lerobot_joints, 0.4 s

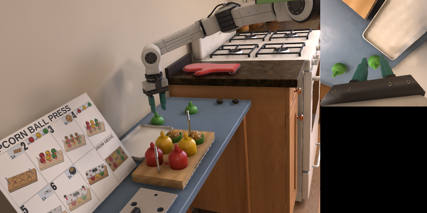R joints 48 81 -104 66 -95 73 -112, 894 -127 87, 3 -3 -100, 75 67 0, 36. Torso joints 491. Base. Camera 388 1077 598, 36 -86 -36, -93 -33 -14
{"j1.pos": 48.3, "j2.pos": 81.4, "j3.pos": -104.0, "j4.pos": 66.3, "j5.pos": -94.9, "j6.pos": 73.0, "j7.pos": -111.6, "grip.pos": 38, "t1.pos": 491.0, "forward.pos": 0.0, "left.pos": 0.0, "turn_left.pos": 0.0}

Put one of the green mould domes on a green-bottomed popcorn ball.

{"j1.pos": 45.2, "j2.pos": 79.4, "j3.pos": -102.1, "j4.pos": 51.3, "j5.pos": -91.2, "j6.pos": 73.7, "j7.pos": -125.0, "grip.pos": 38, "t1.pos": 491.0, "forward.pos": 0.0, "left.pos": 0.0, "turn_left.pos": 0.0}
